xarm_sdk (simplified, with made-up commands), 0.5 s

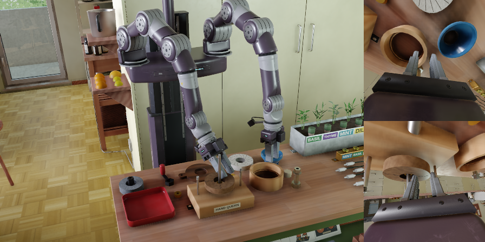R 536 50 105, 60 31 -74, -50 86 -5, 31. L 462 271 87, 6 1 -100, -51 86 -2, 31. Base. Camera 1555 -349 807, -89 21 -41, 25 97 -5
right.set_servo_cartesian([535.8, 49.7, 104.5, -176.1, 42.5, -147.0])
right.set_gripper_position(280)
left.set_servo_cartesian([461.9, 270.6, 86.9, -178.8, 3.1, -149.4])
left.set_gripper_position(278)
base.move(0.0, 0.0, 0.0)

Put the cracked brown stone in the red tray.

right.set_servo_cartesian([537.0, 49.4, 212.9, -175.5, 42.9, -146.6])
right.set_gripper_position(5)
left.set_servo_cartesian([404.1, 216.1, 86.1, -177.4, 21.3, -169.0])
left.set_gripper_position(305)
base.move(-0.1, -0.1, 0.0)
